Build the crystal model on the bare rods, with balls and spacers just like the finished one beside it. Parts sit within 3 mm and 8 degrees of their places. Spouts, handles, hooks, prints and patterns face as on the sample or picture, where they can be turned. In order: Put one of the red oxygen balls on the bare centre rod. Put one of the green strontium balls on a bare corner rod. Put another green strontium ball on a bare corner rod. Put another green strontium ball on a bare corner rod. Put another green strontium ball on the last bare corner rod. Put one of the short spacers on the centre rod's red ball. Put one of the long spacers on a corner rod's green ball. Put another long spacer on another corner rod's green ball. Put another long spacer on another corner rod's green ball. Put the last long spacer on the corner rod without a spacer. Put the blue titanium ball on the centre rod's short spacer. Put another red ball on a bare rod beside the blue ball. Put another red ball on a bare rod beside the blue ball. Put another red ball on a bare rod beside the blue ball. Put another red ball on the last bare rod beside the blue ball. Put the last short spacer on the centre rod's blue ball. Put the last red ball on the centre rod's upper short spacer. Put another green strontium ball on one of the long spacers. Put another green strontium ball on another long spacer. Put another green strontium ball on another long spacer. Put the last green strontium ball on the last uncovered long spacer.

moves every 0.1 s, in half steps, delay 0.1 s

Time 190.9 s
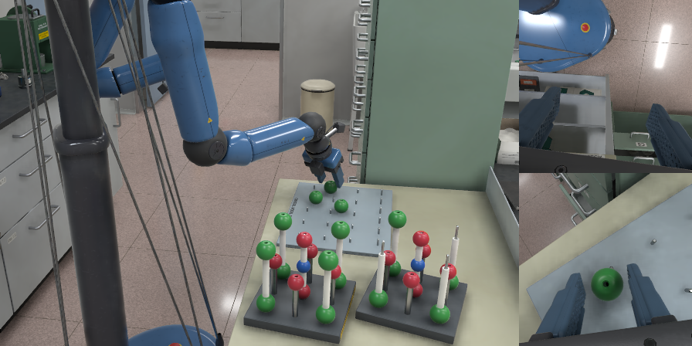C523 R552675641531585543582500442047e471616566 L455650668500600500527500596094e379603645

R500512500
R500504500
hold
hold
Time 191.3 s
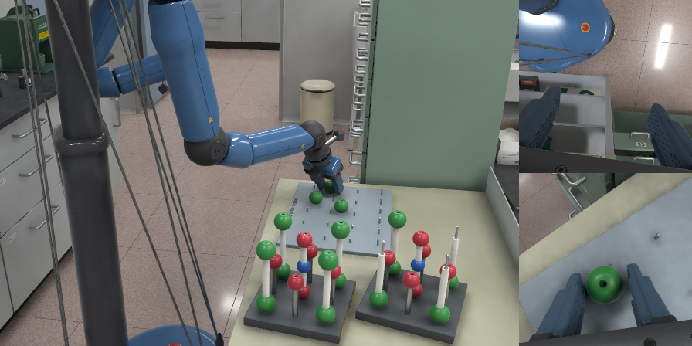C523 R552679640531585543582499442047e471616567 L455650668500600500527500596094e379603645

R500500500500502500484
hold
hold
hold
hold
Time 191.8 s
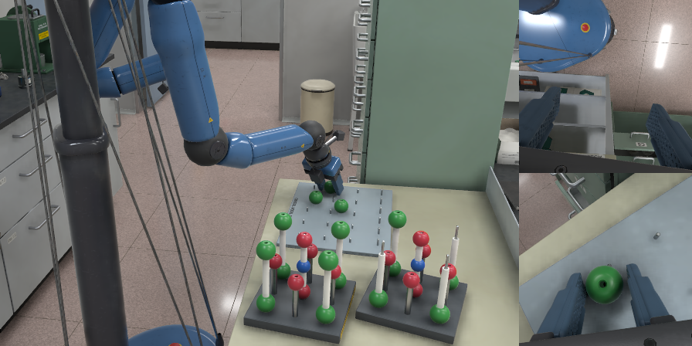C523 R552679640531585543581499441039e471616567 L455650668500600500527500596094e379603645

hold
hold
R500500500500500500493
R500500500500500500504
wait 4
R500486500
R500472498
R500452492
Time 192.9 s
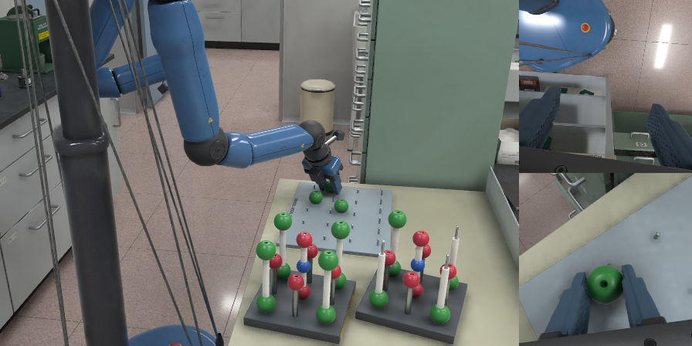C523 R552678640531585543581499441037e471616567 L455650668500600500527500596094e379603645

R501438480
R503438453
R505446427
R505458409
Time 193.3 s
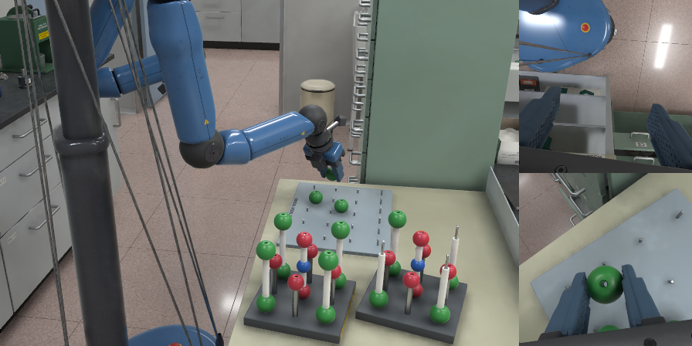C523 R552666635531585542581499442037e468617564 L455650668500600500527500596094e379603645

R508468399500502500500
R508474397
R506478397500502500500
R506478397
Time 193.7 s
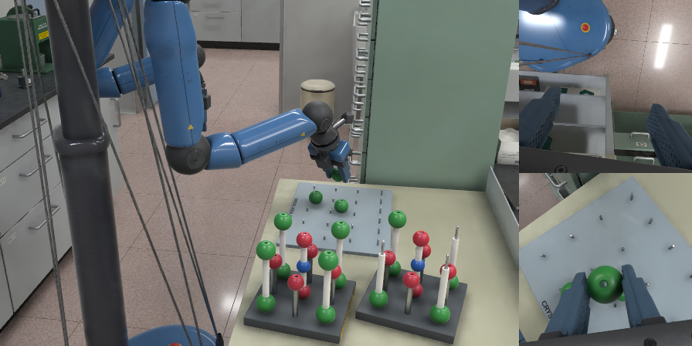C523 R553658613532585543581500441037e462618558 L455650668500600500527500596094e379603645

R508478395500502500500
R508478395
R508478395498502500500
R508478395
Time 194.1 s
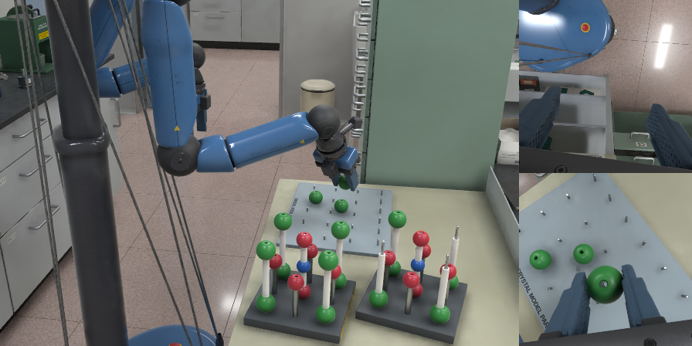C523 R555653590532584543580500440037e458618557 L455650668500600500527500596094e379603645

R508478395500502502500
R509478393500504502500
R508478395
R508476395
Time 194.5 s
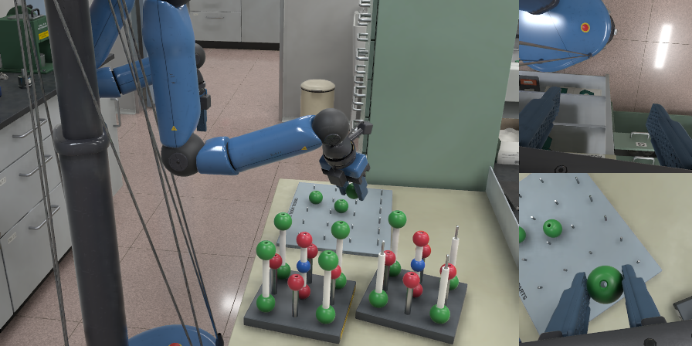C523 R556648567532585542579500439037e461618556 L455650668500600500527500596094e379603645

R509478393498502500500
R509478393
R508478395500502500500
R508476395
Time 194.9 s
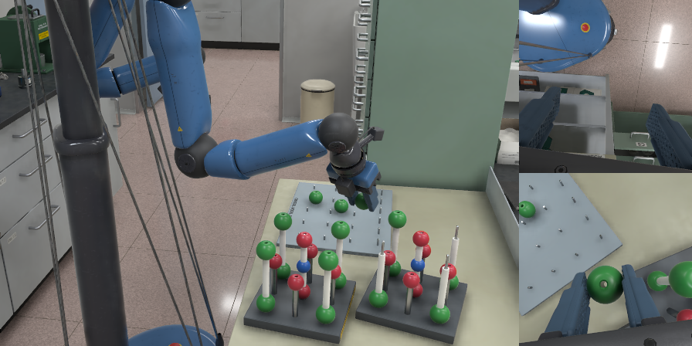C523 R558642544533585541578500438037e469617552 L455650668500600500527500596094e379603645

R508476395
R508478397498502500500
R507480403
R505486417
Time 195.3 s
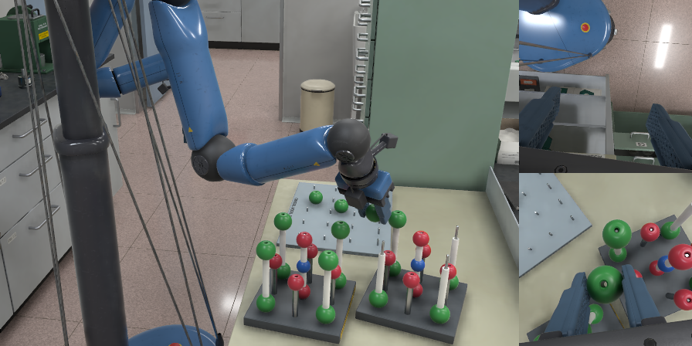C523 R559637520534584541578500437037e479614541 L455650668500600500527500596094e379603645

R505492435500502502500
R504502458
R501508478
R500508492
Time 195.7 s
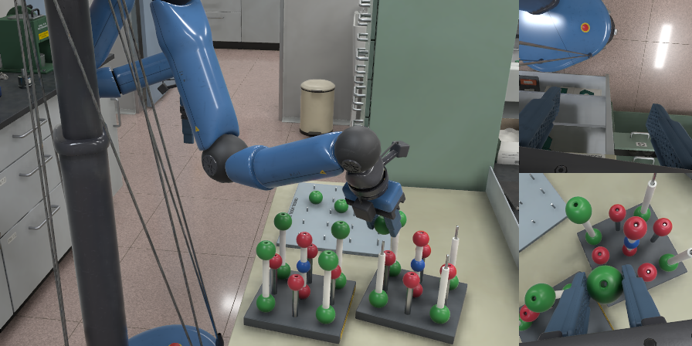C523 R560636506534585541577500436037e484611533 L455650668500600500527500596094e379603645

hold
hold
hold
R500506500
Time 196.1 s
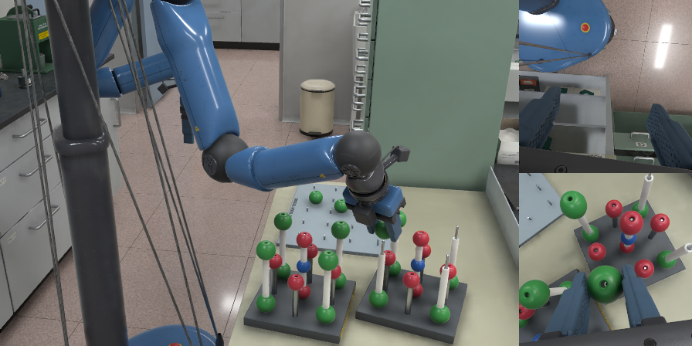C523 R560637505534585541577500436037e484611533 L455650668500600500527500596094e379603645

R502512500
R502512500
R500512500
R500518500
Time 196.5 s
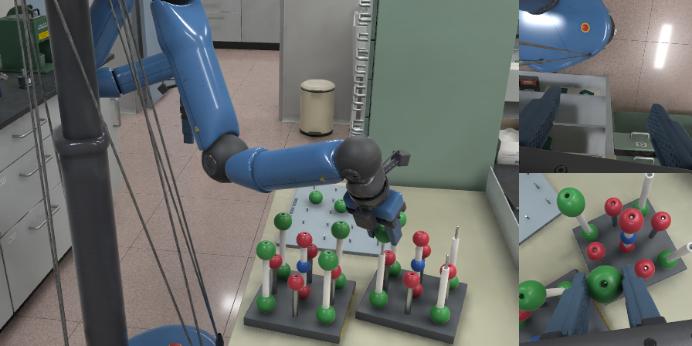C523 R561639505534585541577500436037e484611533 L455650668500600500527500596094e379603645

R500526500
R500528500
R500524500500500500510
R500514500
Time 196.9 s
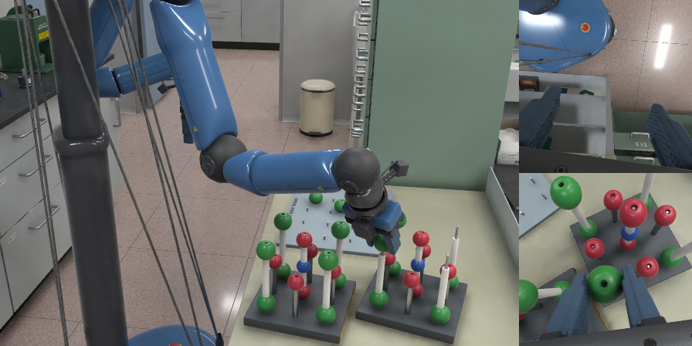C523 R560645505534585541577500436037e483611534 L455650668500600500527500596094e379603645

R500504500
R500500500
hold
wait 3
R500488500
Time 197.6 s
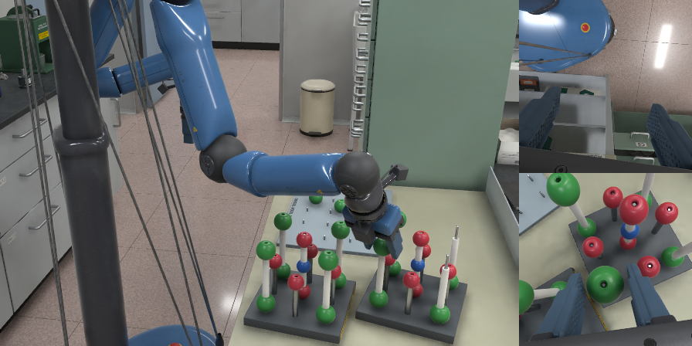C523 R560646505534585541577500436047e483611534 L455650668500600500527500596094e379603645

R500472502
R500452502500502498500
R501438506502502499500
R499442522502502499500
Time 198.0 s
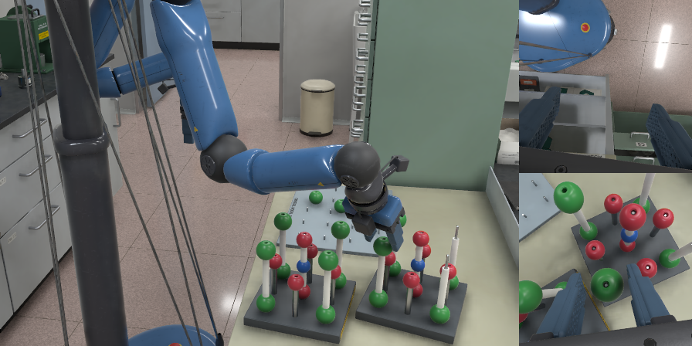C523 R561640505535585541576500436047e483611533 L455650668500600500527500596094e379603645

R499458541502502499500
R497482565502498499500
R496502585500494500500
R496520594498492501500
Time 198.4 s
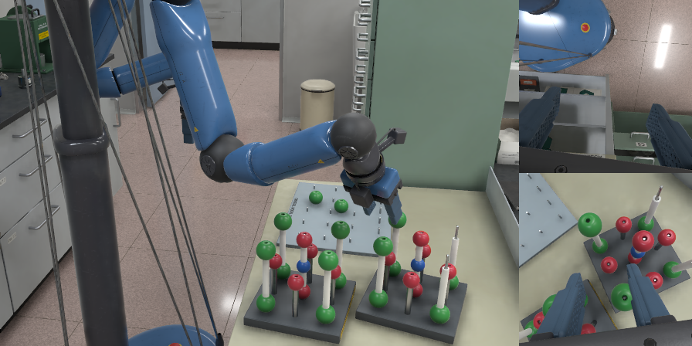C523 R560631514536584542576500435047e482612537 L455650668500600500527500596094e379603645

R494530595495488503500
R494536595495486505500
R496538596492484506500
R496540596490482506500
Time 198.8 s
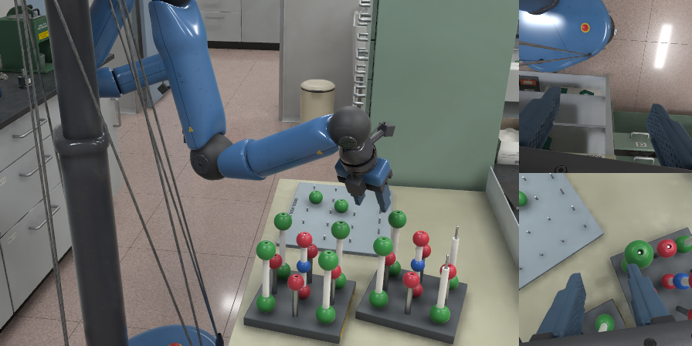C523 R559637535530586541581499442047e476615547 L455650668500600500527500596094e379603645

R494540593490482506500
R494538593490482506500
R494538593490482506500
R494538593493482504500
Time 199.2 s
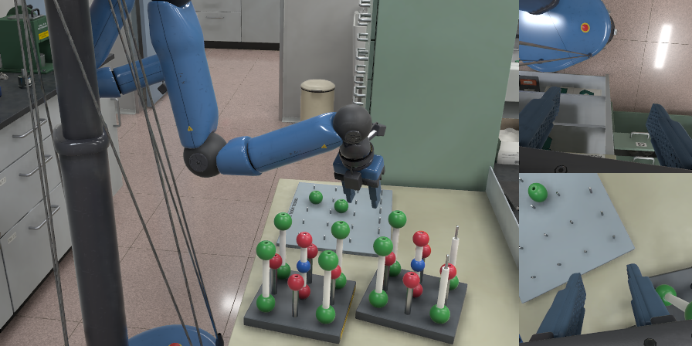C523 R558646556520590538589499454047e472617553 L455650668500600500527500596094e379603645

R496538594493482503500
R496538594493484503500
R494536593493486503500
R496536594493486503500
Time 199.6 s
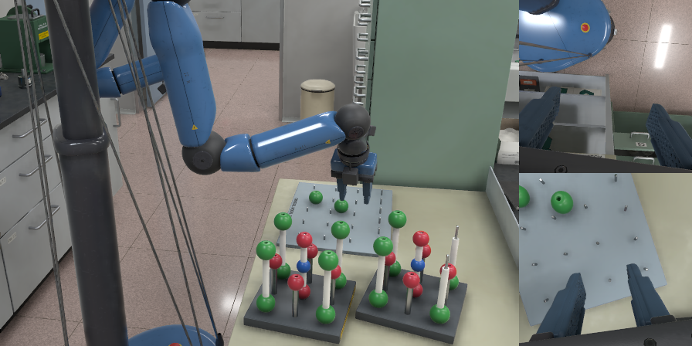C523 R557655577513593534594500466047e472617557 L455650668500600500527500596094e379603645

R496538594493488503500
R497536592494490501500
R496534585496490501500
R497528571498492501500
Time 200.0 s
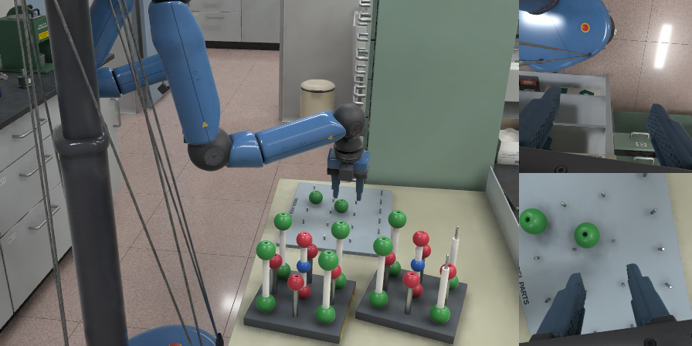C523 R556663598508595529597500475047e475616561 L455650668500600500527500596094e379603645

R497522557498496500500
R499514539500498500500
R499508522500498500500
hold
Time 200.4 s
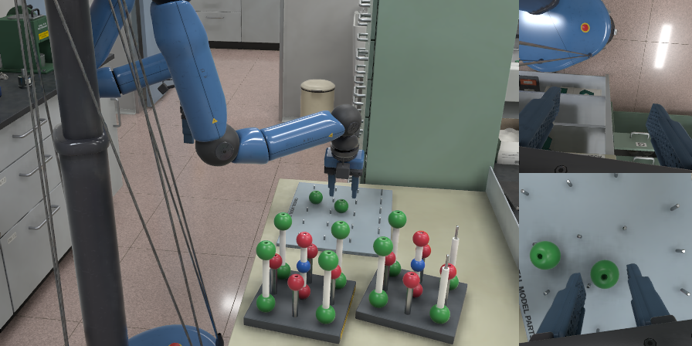C523 R556669611506596527598500479047e478615565 L455650668500600500527500596094e379603645

R500500502
hold
hold
R500512498
R500528498
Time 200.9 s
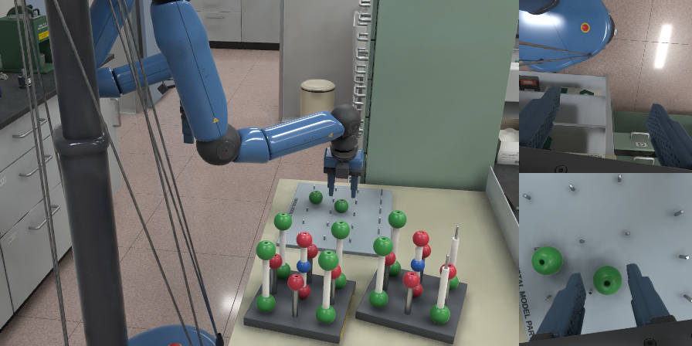C523 R555669612506596527598500480047e478615565 L455650668500600500527500596094e379603645

R500538500
R500540500
R500530500
R500514500
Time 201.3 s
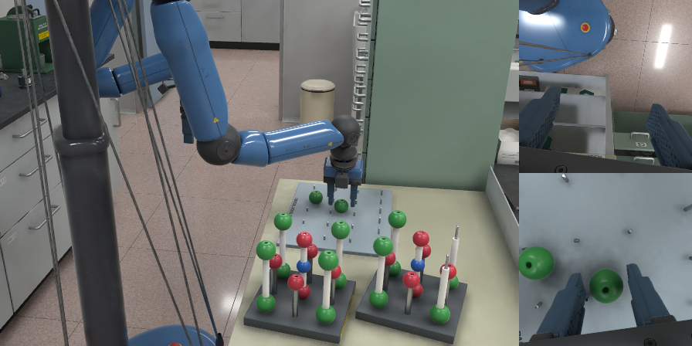C523 R555677612506596528598500480047e478615565 L455650668500600500527500596094e379603645

hold
hold
R498500500500500500484
hold
hold
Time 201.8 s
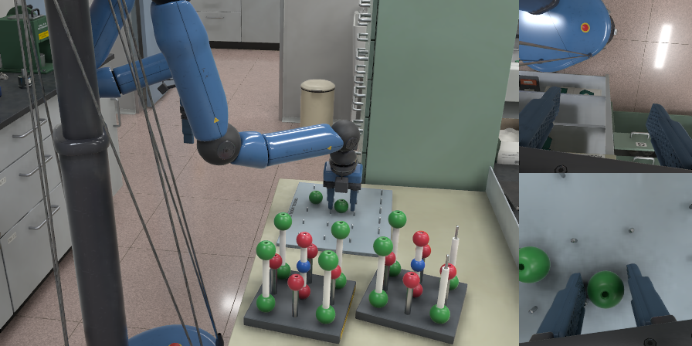C523 R555679612506596528598500480047e478615565 L455650668500600500527500596094e379603645

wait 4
R500500500500500500494
hold
hold
R500486500
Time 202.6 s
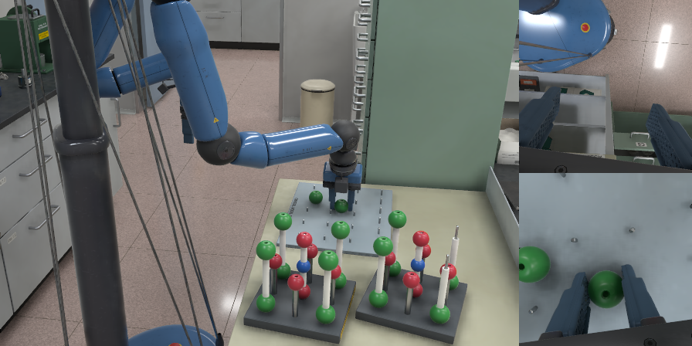C523 R555679612506596528598500480036e478615565 L455650668500600500527500596094e379603645

R500470498
R504450491
R509432478
R521428456
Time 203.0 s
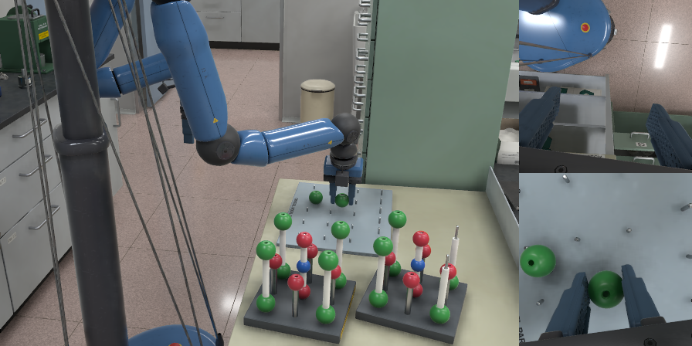C523 R556672611506596528598499480036e478615565 L455650668500600500527500596094e379603645

R532434436
R539448421
R544460412
R546470408
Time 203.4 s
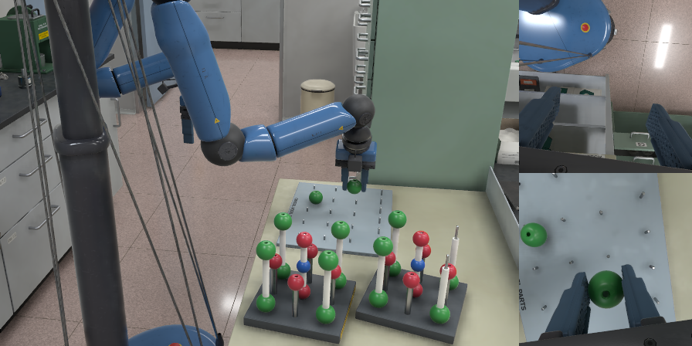C523 R562658598506596528598500480036e482614563 L455650668500600500527500596094e379603645

R547474406
R547474406
R545474406
R545474406
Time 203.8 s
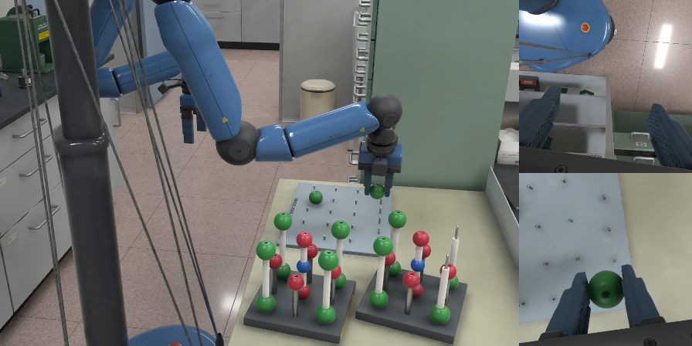C523 R572652577506596528598500480036e491612558 L455650668500600500527500596094e379603645

R545476406
R545476406
R547474406
R547472406
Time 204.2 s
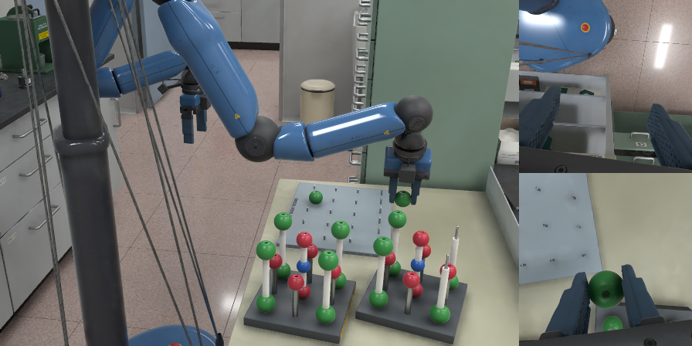C523 R582646556506596528598500480036e502607551 L455650668500600500527500596094e379603645

R545474408
R544474410
R544474412
R536478424
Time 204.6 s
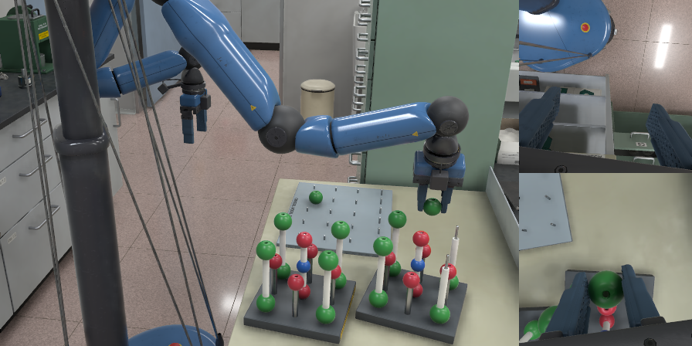C523 R593641536506596528598500480036e513597541 L455650668500600500527500596094e379603645

R528484441
R518488459
R511492478
R504496491
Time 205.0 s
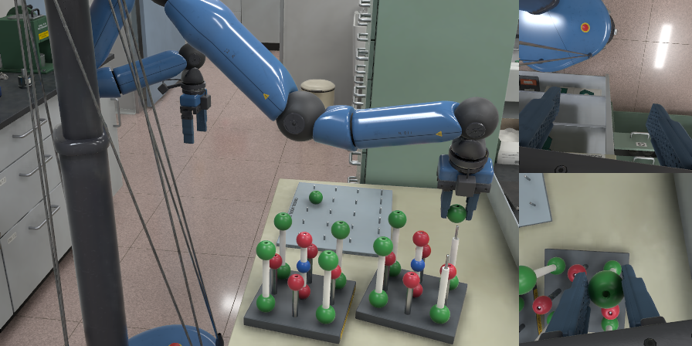C523 R599637522506596528598500480036e521588533 L455650668500600500527500596094e379603645

hold
hold
hold
R500506500
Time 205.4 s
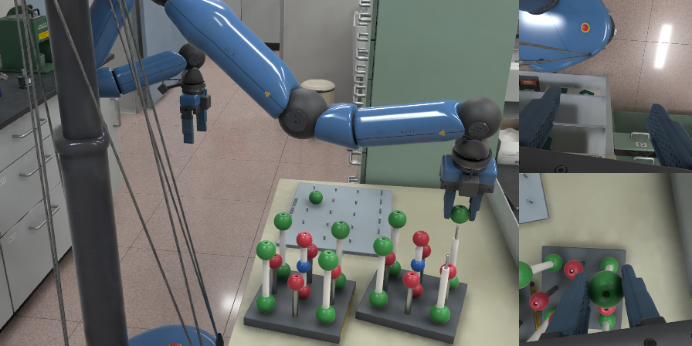C523 R600637520506596528598500480036e522587533 L455650668500600500527500596094e379603645

R500514502
R500514502
R500514500
R500518500
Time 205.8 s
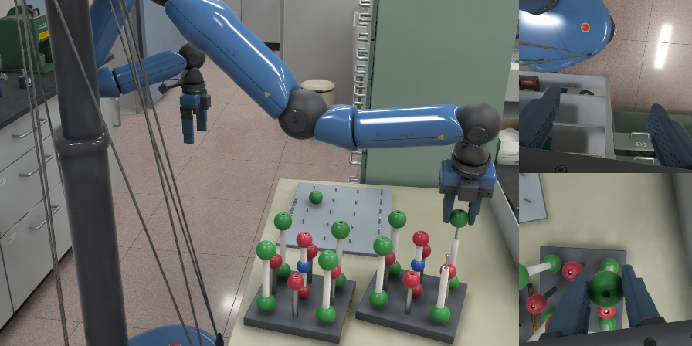C523 R600639521506596528598500480036e522588533 L455650668500600500527500596094e379603645

R500526500
R500526500
R500522500500500500511
R500514500
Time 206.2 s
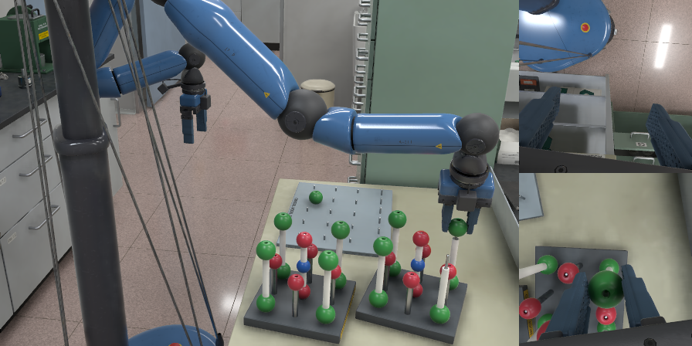C523 R600645520506596528598500480036e521588533 L455650668500600500527500596094e379603645

hold
hold
R500500502
hold
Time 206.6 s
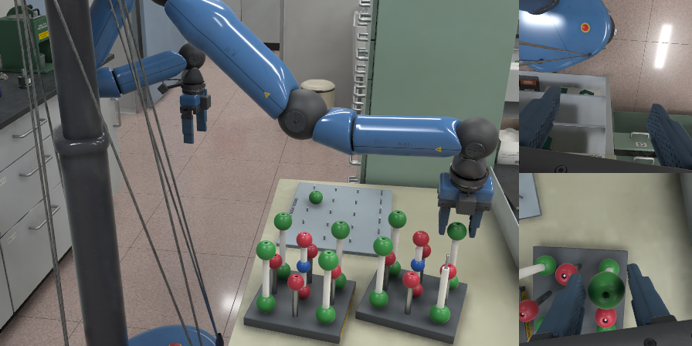C523 R600646521506596528598500480047e522588533 L455650668500600500527500596094e379603645

R500500500
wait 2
R500486500
R500472502
R497460505
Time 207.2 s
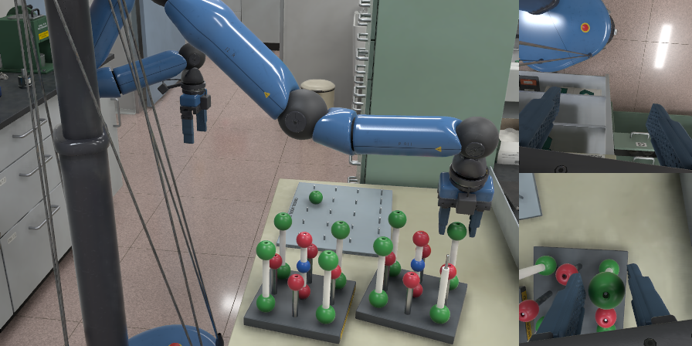C523 R600645521506596528598500480047e522588533 L455650668500600500527500596094e379603645

R491456512
R480470530
R469490552
R458508572
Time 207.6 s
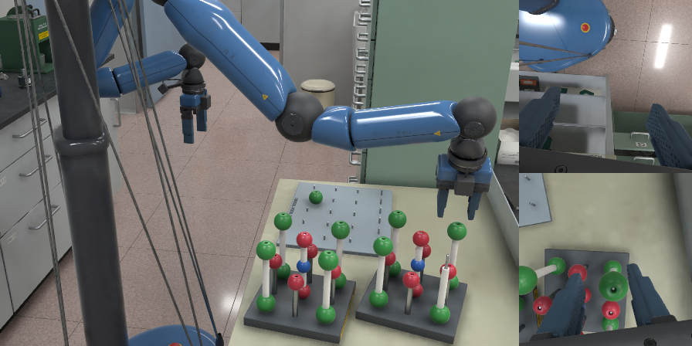C523 R598637524506596528598500480047e519591535 L455650668500600500527500596094e379603645

R451522585
R448530588
R448532588
R449530586
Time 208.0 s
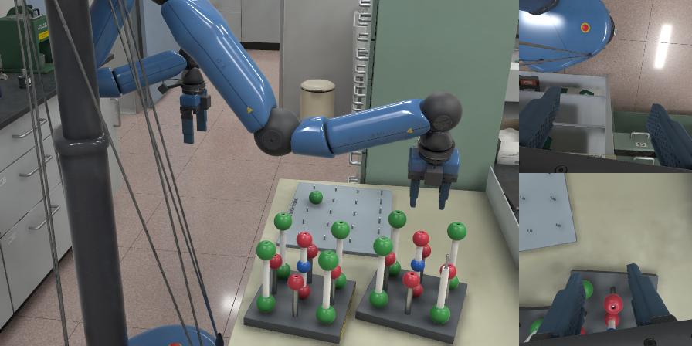C523 R588641542506596527598499480047e508602544 L455650668500600500527500596094e379603645

R449530586
R448532588
R448532588
R448530588
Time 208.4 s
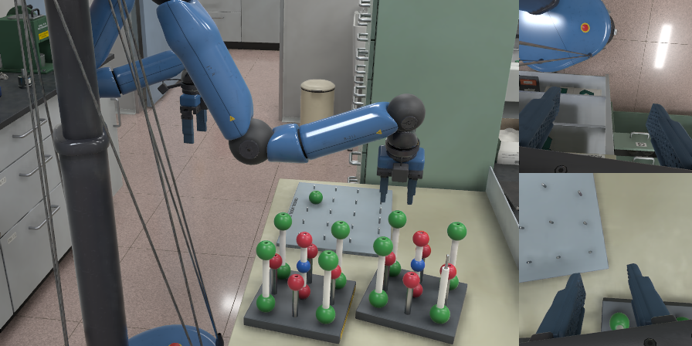C523 R576648561506596527598500480047e495610553 L455650668500600500527500596094e379603645

R449530586
R449530586
R449530586
R448530588
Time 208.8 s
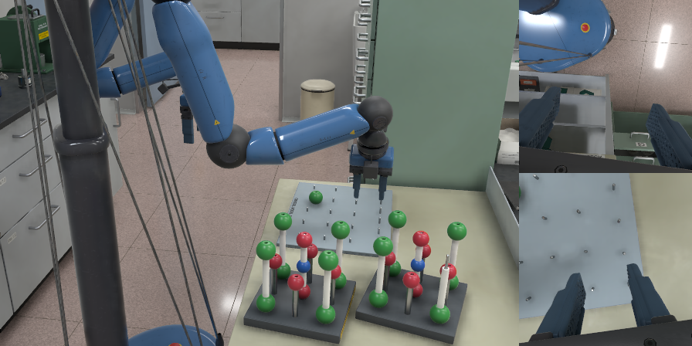C523 R565655581506596527598500480047e483614559 L455650668500600500527500596094e379603645

R448530588
R449530586
R449530586
R449530585
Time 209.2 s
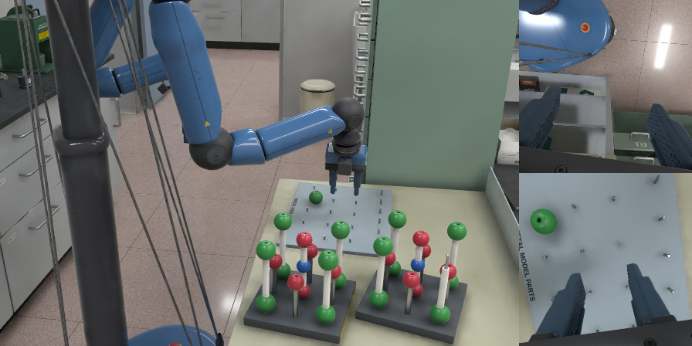C523 R553661601506596527598500480047e474616561 L455650668500600500527500596094e379603645

R452528579
R459524568
R469518554
R479512536
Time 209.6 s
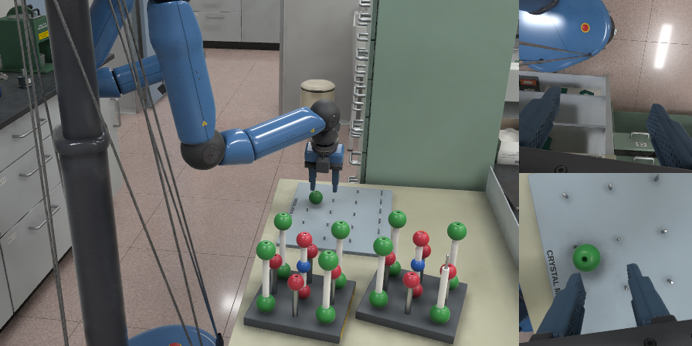C523 R543668618506596527598500480047e470617563 L455650668500600500527500596094e379603645

R489506522
R495502511
hold
hold
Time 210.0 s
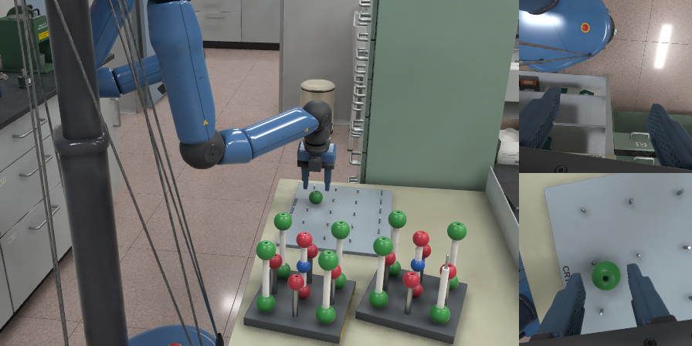C523 R540670624506596527598500480047e469617564 L455650668500600500527500596094e379603645

R500500498
hold
hold
R500500498
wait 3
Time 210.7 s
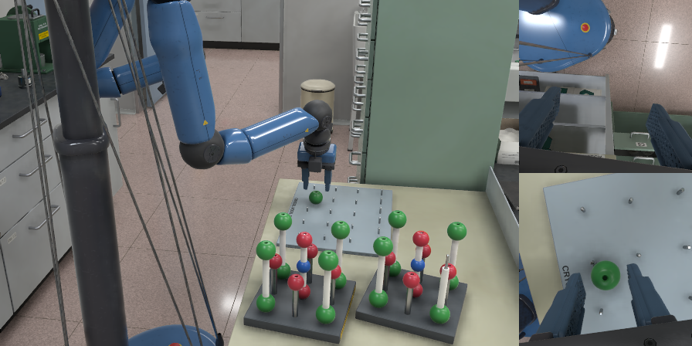C523 R540670624506596528598500480047e469617564 L455650668500600500527500596094e379603645

R498512501
R497528503
R498538501
R500540500
